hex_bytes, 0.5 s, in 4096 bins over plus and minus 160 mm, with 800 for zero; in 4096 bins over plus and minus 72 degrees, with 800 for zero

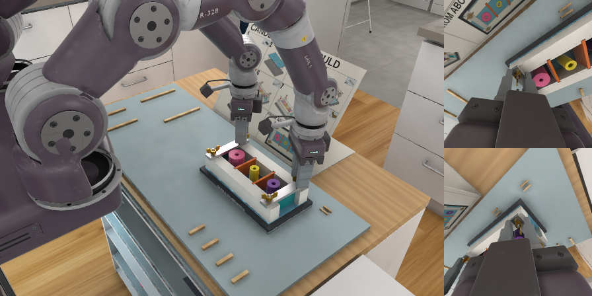R 173 589 666, -1 100 0, 13 0 -99, 26. L 49 588 827, 0 100 1, -14 1 -99, 26. Base. Camera 687, 0 61 80, 100 0 0

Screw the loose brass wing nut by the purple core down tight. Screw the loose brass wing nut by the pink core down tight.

7F1809744800800800B9D7E580272E800800800B9F800800800
